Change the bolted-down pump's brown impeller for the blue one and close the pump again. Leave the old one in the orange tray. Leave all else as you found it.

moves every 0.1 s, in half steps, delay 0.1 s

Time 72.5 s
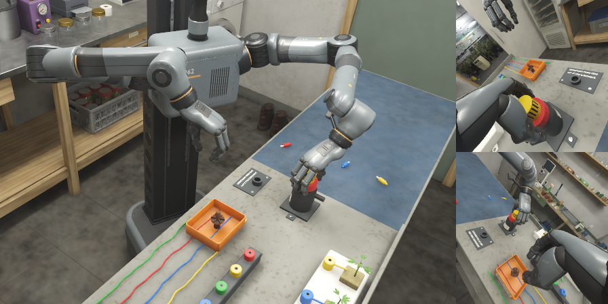C537 R504666466500600500597500475026t517526624i525568625m506568624r485569621e400639503 L576698482501600501579499561064t517494624i527412625m506413625r484414622e607642581

L499498502499420502500
L499498502498424499500
L497500500498426499500
L497498500497426500500
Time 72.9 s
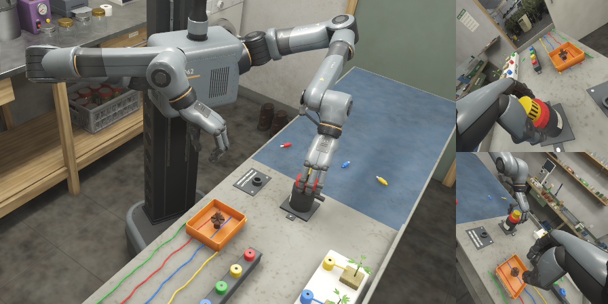C537 R504666465500600500597500475026t517526624i525568625m506568624r485569621e400638503 L576698482500600501527499596064t517494624i527413625m506413625r484413621e606630589

L497500500500422500500e499502489
L497500500500410500500
R500500500 L498500499500398500500
L500498497500390500500
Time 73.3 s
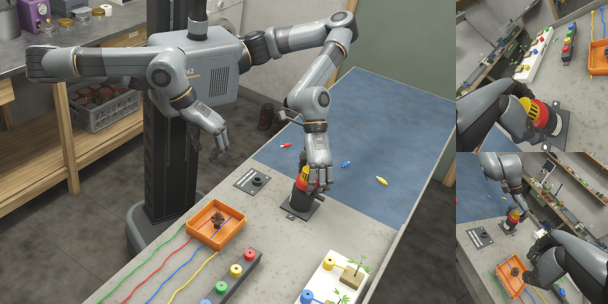C537 R504666466500600500597500475026t517526624i525568625m506568624r485569621e400638503 L576698482500600501468499595064t517494624i527413625m506413625r484413621e604629587

L500498497500386500500e449482419
L498498499501386498500
L500498500501388498500e433492414
L499500502501388498500e427494419
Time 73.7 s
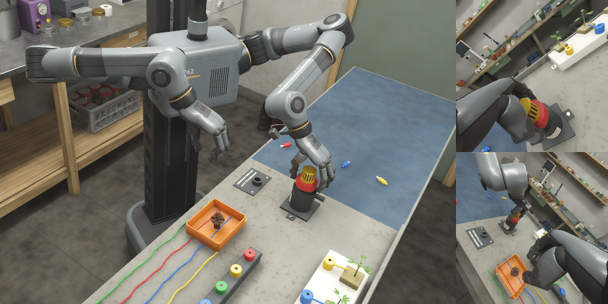C537 R504666465500600500597500475026t517526624i525568625m506568624r485569621e399638503 L576698482499600500408499540064t517494624i527413625m506413625r484413621e595626571

L499500502501388498500
L499500502503388500500e425508430
L499502502503392500500e410494439
L496498499500428500500e430490462
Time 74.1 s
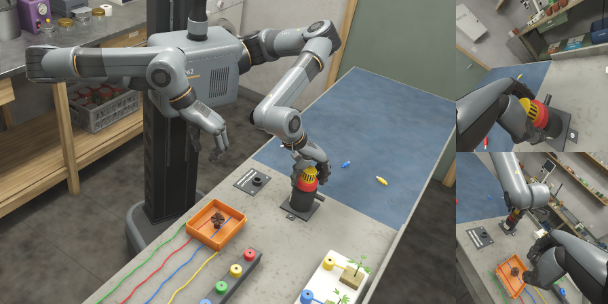C537 R504666465500600500597500475026t517526624i525568625m506568624r485569621e400638503 L576698482500600500409500459064t517494624i527413625m506413625r484413621e580626555

L496496499500472500500
hold
hold
hold
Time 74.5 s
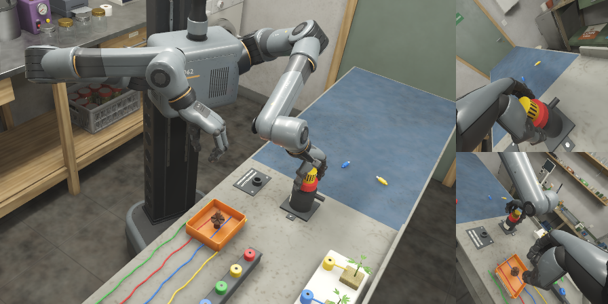C537 R504666465500600500597500475026t517526624i525568625m506568624r485569621e399638503 L576698482500600500426500432064t517494624i527413625m506413625r484413621e571625550

hold
hold
L498500499
hold
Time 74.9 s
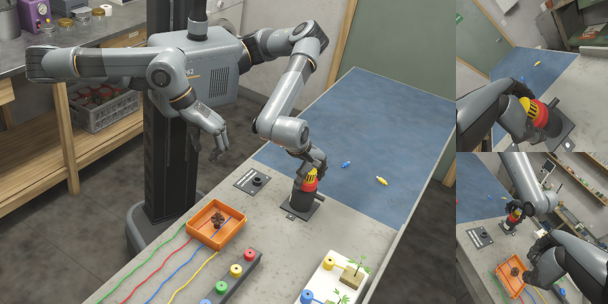C537 R504666465500600500597500475026t517526624i525568625m506568624r485569621e399638503 L576698482500600500426500433064t517494624i527413625m506413625r484413621e571625550

hold
hold
L500500500500502500500t500496500i500504500m500505500r500504500
L502500501500504500500t500491500i499509500m500510500r501509500e493490502
L502500501500510500500t500498500i500501500m500501500r500505500e489482504
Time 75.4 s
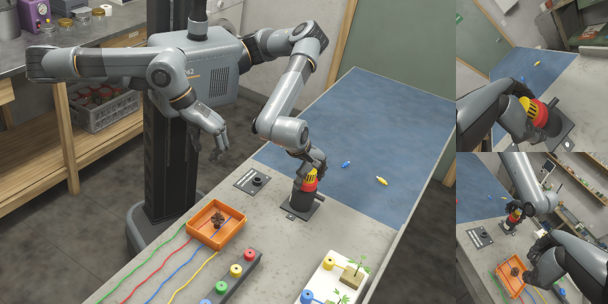C537 R504666465500600500597500475026t517526624i525568625m506568624r485569621e399638503 L576698482500600500426500433063t517493624i527414625m506414625r484414621e571626550

L500498500500522500500t500494500i500502500m500501500r500504500e494478511
L500500500499556502500t500490499i500503500m500501499
L502500501499592502500t500488499i500506500m500503499
L502500504500610500500t500487498i499508499m500506499r500502500
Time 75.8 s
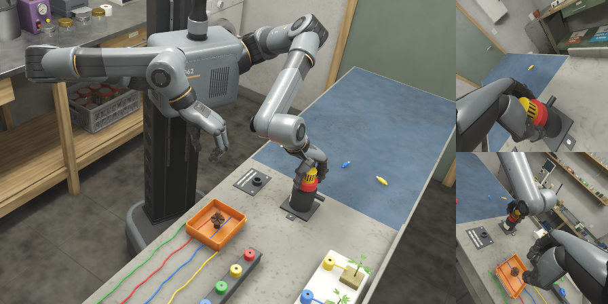C537 R504666465500600500597500475026t517526624i525568625m506568624r485569621e399638503 L576698481500600500413500450054t517488624i527418625m506417625r484420621e571621553

L502500504500612500500m500506499r500504499
L502500504500612500500
L502500504499614502500t500486499r500502500e569496583
L503500505499612502500i500505500
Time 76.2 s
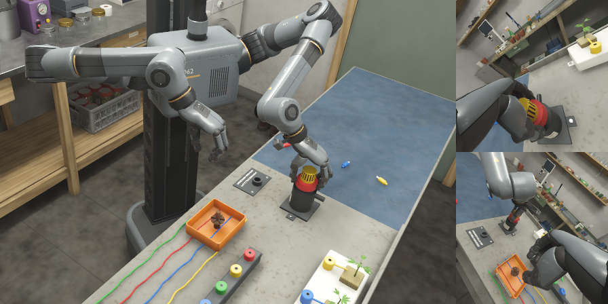C537 R504666465500600500597500475026t517526624i525568625m506568624r485569621e399638503 L576698481500600500405500530052t518488624i527420625m506418624r485424621e584615567

L505498504499612502500
L505500504500608500500e552524569
L506500502499604502500
L504500501499592502500
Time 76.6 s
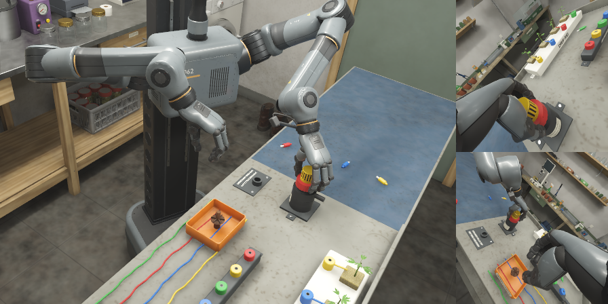C537 R504666465500600500597500475026t517526624i525568625m506568624r485569621e399638503 L575698482500600501457499590052t518487624i527419625m506418624r485424621e597619584

L506500499497578500500
L507500498499570502500t498488498i500507499
L507500498500570500500e533558500
L505500497500574500500e540584491
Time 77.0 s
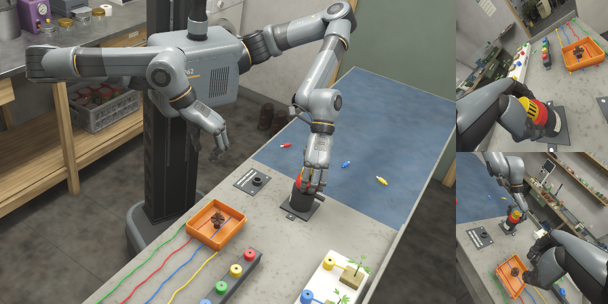C537 R504666466500600500597500475026t517526624i525568625m506568624r485569621e399638503 L575698482500600500518500598052t518487624i527419625m506418624r485424621e602623589

L507500498500578500500e533592478
L507500498499588502500e520590459
L505500497500602503500
L504500495502610501500
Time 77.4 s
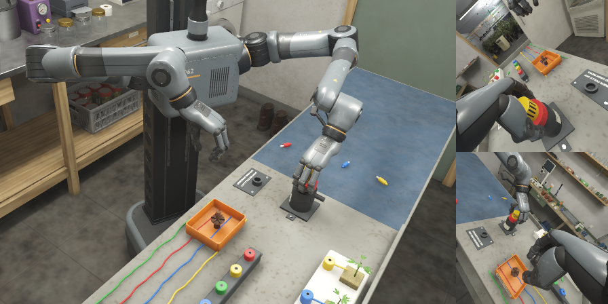C537 R504666466500600500597500475026t517526624i525568625m506568624r485569621e399638503 L576698483501600500570499572052t518487623i527419624m506418624r485424621e608641585

L502500497502612501500
L502500497502612501500e443530398
L500500497502610501500e427510399
L498500499502578501500
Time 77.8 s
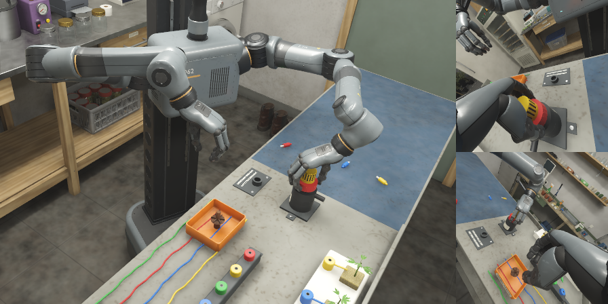C537 R504666466500600500597500475026t517526624i525568625m506568624r485569621e400638503 L576698483500600500600500498052t518487623i527419624m506418624r485424621e601651566

L498498499500534500500
L498498499500508500500
hold
Lt498489499i500506500m500505500
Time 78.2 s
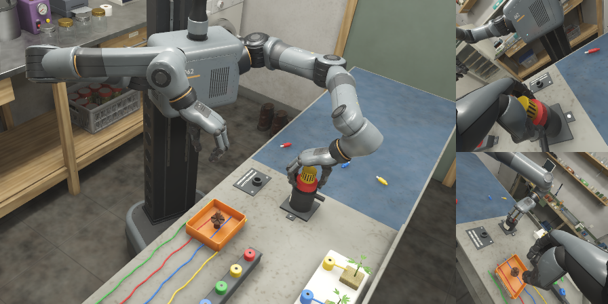C537 R504666466500600500597500475026t517526624i525568625m506568624r485569621e400638503 L576698483500600500593500463052t517487623i527419624m506418624r485424621e594652557

L497500498500498500500t499495500i500503500m500502500
L497500500500496500500t501500500i500499500m500500499
L497500500500492500500t500501500m500499500r500499500
L498500499500484500500t500501500i500498500m500498500r500498500
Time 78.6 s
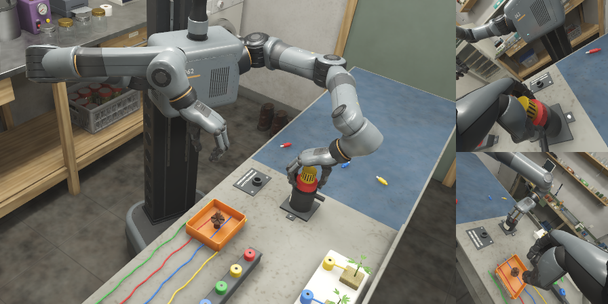C537 R504666466500600500597500475026t517526624i525568625m506568624r485569621e400638503 L576698483500600500593500464053t517488623i527419625m506417625r485424621e595652557

L500500500500454500500t500501500i500497500m500497500r500497500e531488535
L500500500500416500500t500503500i500496500m500496500r500495500
L502498501500394500500t500505500r499490500e558472594
L503498502499388502500t500504500m500499500r499492500
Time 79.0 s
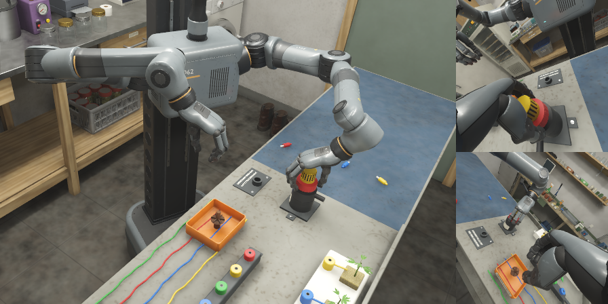C537 R504666465500600500597500475026t517526624i525568625m506568624r485569621e399638503 L576699482501600500600499498059t517490623i527415625m506414624r485421621e601650565

L500498503499390502500t500502500e534454596
L499500502499394502500
L498498499499402502500e500438558
L498498499499414502500
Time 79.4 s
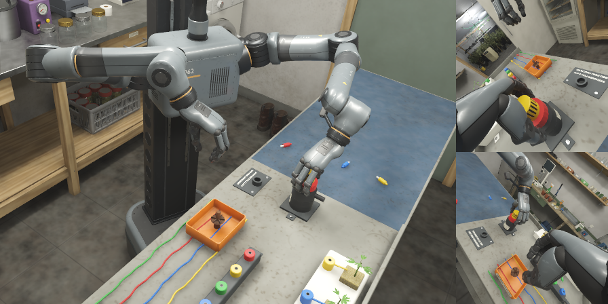C537 R504666466500600500597500475026t517526624i525568625m506568624r485569621e399638503 L576699482501600501570499572064t517494623i527414625m506413624r484413621e608641584

L499498502500420500500
L499500502500422500500
L497500500498424499500e484466500
L498500499498424499500
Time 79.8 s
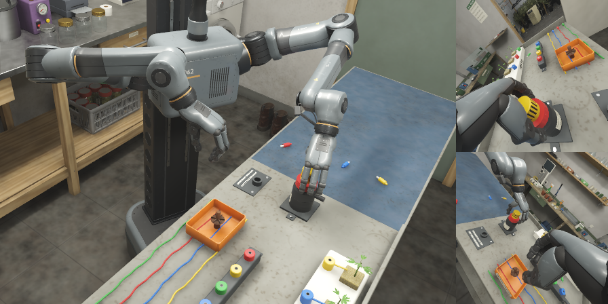C537 R504666465500600500597500475026t517526624i525568625m506568624r485569621e400639503 L576698482500600501515499599064t517494623i527414625m506413624r484413621e606630590

L498500499500412500500e480476471
L498500499500398500500
L500500497498390499500e457476432
L500500497498386499500
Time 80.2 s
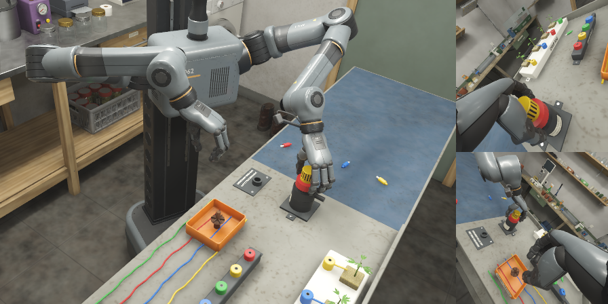C537 R504666466500600500597500475026t517526624i525568625m506568624r485569621e399638503 L576698482500600501452499588064t517494623i527414625m506413624r484413621e601625584

L500498497501386498500e437486415
L498500499501388498500
L498500499501388498500e433506417
L498500499502388501500
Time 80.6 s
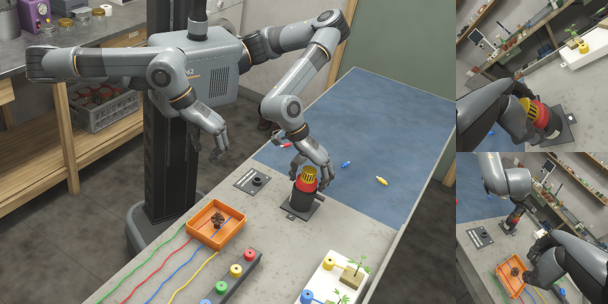C537 R504666465500600500597500475026t517526624i525568625m506568624r485569621e400638503 L576698482500600499403500523064t517494623i527414625m506413624r484413621e589622567

L497500500502388501500e435524431
L499504502503390500500e419512438
L497500500502424501500e431500458
L496496499500468500500
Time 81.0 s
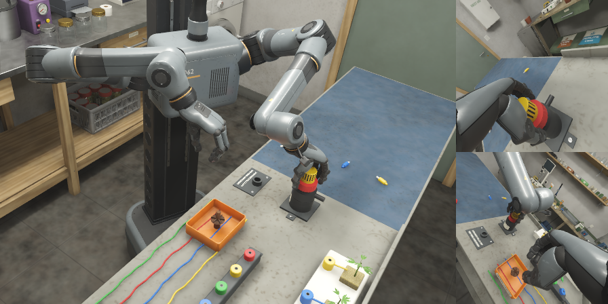C537 R504666465500600500597500475026t517526624i525568625m506568624r485569621e399639503 L576699482500600500417500444064t517494623i527413625m506413624r484413621e575626552

hold
hold
hold
hold
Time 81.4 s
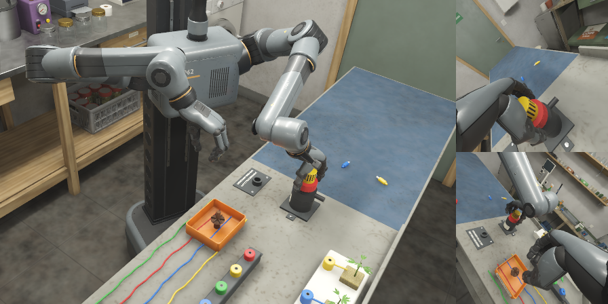C537 R504666466500600500597500475026t517526624i525568625m506568624r485569621e400639503 L576698482500600500426500433064t517494623i527414625m506413624r484413621e571625550

Lt500495500i500504500m500504500r500504500
L500500500500504500500t500490500i499510500m500509500r501509500
L500500500500510500500t500497500i500502500m500501500r501506500
L500498500500522500500t500494500i500502500m500501500r500504500
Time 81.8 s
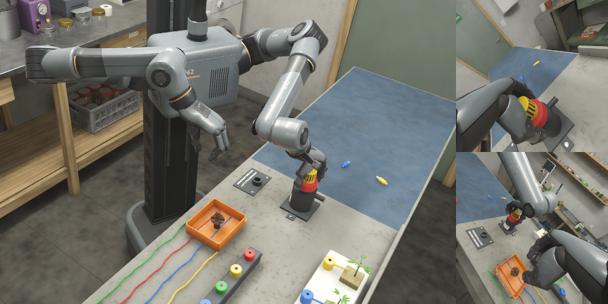C537 R504666465500600500597500475026t517526624i525568625m506568624r485569621e400639503 L576698481500600500425500433056t517490624i527417625m506417624r484417621e571625550

L500498500499558502500t500490500i500504500m500501500
L500500500500592500500t500488499i500506500m500503500e539460551
L500500503500608500500t500488498i499508499m500506499r500501500
L502500504500612500500t500488498i499508499m500507499r500504500e557468573
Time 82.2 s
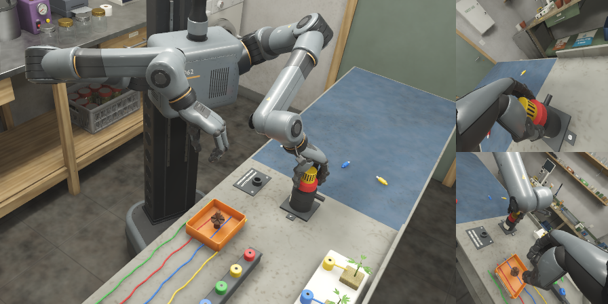C537 R504666465500600500597500475026t517526624i525568625m506568624r485569621e399639503 L576698481500600500405500468052t517486624i527419625m506416625r485421621e575620556

L502500504499614502500
L502500504499614502500t500486499m500505500
L503500505500612500500e567508583
L503500505500612500500
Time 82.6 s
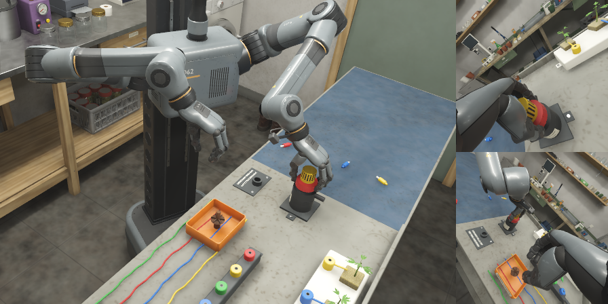C537 R504666465500600500597500475026t517526624i525568625m506568624r485569621e399638503 L575698481500600500413500549051t517487623i527420624m506418624r485424621e589617572

L505500504499608502500e551522571
L506502502499602502500
L506500502500590500500
L507500501499578502500
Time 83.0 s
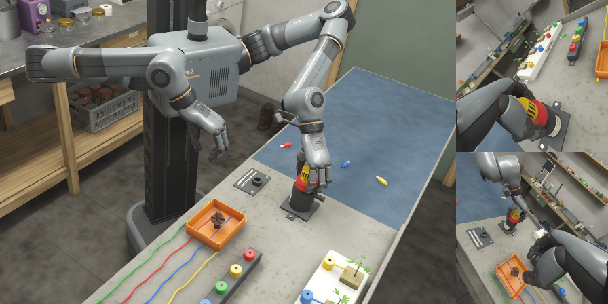C537 R504666466500600500597500475026t517526624i525568625m506568624r485569621e399639503 L575699482500600500475500597051t518487624i527420624m506418625r485424621e599620586

L508502499499572502500e522532507
L508500499500572500500e533558500
L507502498500574500500e537582491
L507502498502576501500t498487498m500505499e532590479
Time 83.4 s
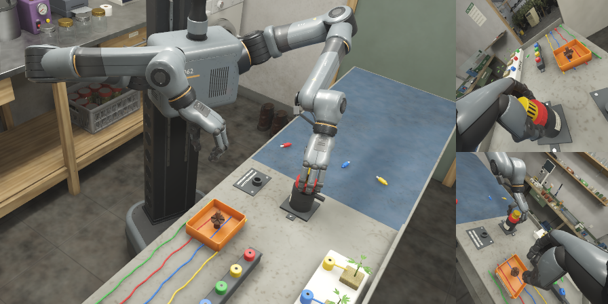C537 R504666466500600500597500475026t517526624i525568625m506568624r485569621e399638503 L575699482501600500531500595051t518487624i527420624m506418625r485424621e604628589

L507502498502586501500e521596461
L505502497500600503500
L505502497500610503500
L504502495502612501500
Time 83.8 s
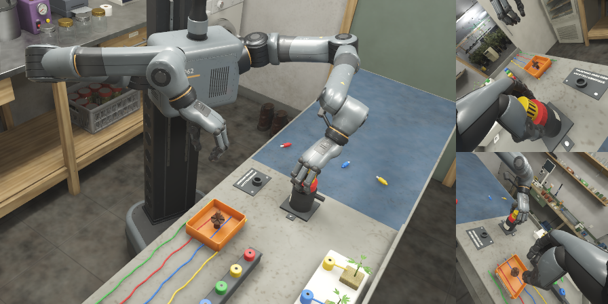C537 R504665466500600500597500475026t517526624i525568625m506568624r485569621e399638503 L576699483501600500582499557051t518486624i527419624m506418625r485424621e608646581

L502502497502612501500e443530398
L501502498502610501500e429508400
L498502499502578501500
L497500498503534500500
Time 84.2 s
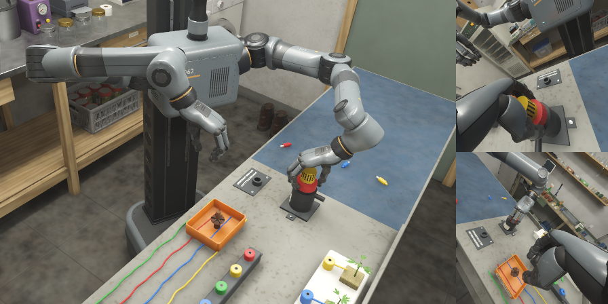C537 R504666466500600500597500475026t517526624i525568625m506568624r485569621e400638503 L576699483500600499597500478051t517486624i527419624m506417625r485424621e598652561

hold
L498500499500500500500
hold
Lt498489499i500507500
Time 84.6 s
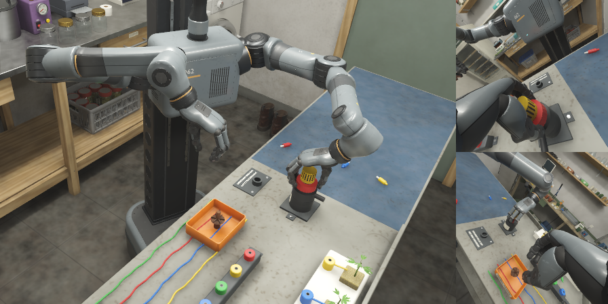C537 R504666466500600500597500475026t517526624i525568625m506568624r485569621e400638503 L577699483500600500593500463051t517486623i527419624m506417625r485424621e595653557

Lt499495500i500503500m500502500
L497500500500496500500t500501500i500499500m500499500
L497502500500490500500r500499500
L497502500502484501500t500501500i500498500m500498500r500498500
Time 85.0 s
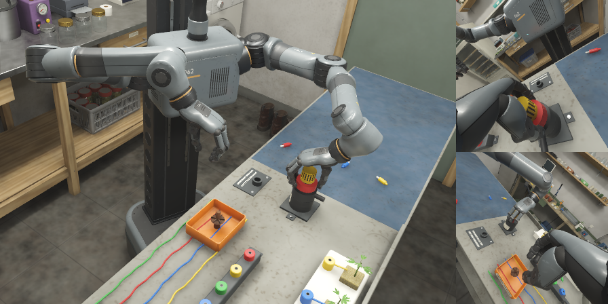C537 R504666466500600500597500475026t517526624i525568625m506568624r485569621e400638503 L576699483500600499594499465054t517488624i527419625m506417625r485424621e595652557

L498500499502454501500t500501500i500497500m500497500r500497500e528492535
L500500500500416500500t500503500i500496500m500496500r500495500
L502500501500394500500t500505500i500496500r499490500e559476596
R502498504 L502498504499388502500m500499500
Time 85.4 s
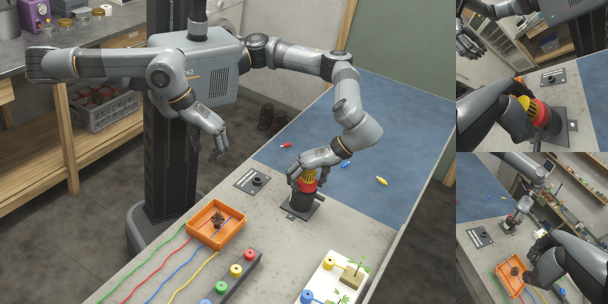C537 R504666465500600500597500475026t517526624i525568625m506568624r485569621e399639503 L576699482501600500600499508060t517491624i527415625m506413625r484420621e601651566

L502498501499390502500t500502500e533454593
L500500500500394500500
L498498499500402500500e502442558
R498500499 L496498499497414500500
